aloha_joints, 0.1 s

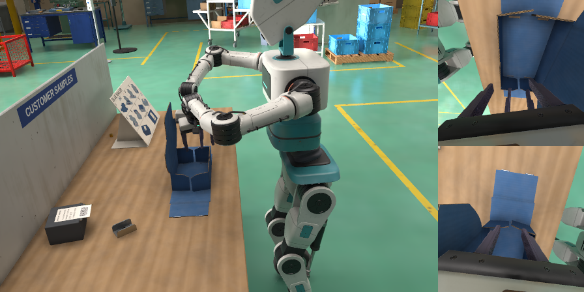R joints 97 28 -107 99 95 -75 -18, 454 -106 91, 0 1 -100, -100 5 0, 59. L joints 84 30 -88 103 95 -65 -10, 425 -18 134, -3 -46 -89, 98 14 -10, 100. Torso joints 389. Base. Camera 370 1442 820, -2 -90 -43, -100 5 -6
[1.470, 0.530, -1.542, 1.805, 1.660, -1.127, -0.169, 0.78, 1.696, 0.494, -1.871, 1.720, 1.650, -1.310, -0.322, 0.46, 0.389, 0.000, 0.000, 0.000]

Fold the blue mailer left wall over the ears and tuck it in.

[1.536, 0.684, -1.585, 1.891, 1.667, -1.168, 0.036, 0.47, 1.688, 0.485, -1.876, 1.705, 1.649, -1.309, -0.327, 0.47, 0.385, 0.000, 0.000, 0.000]
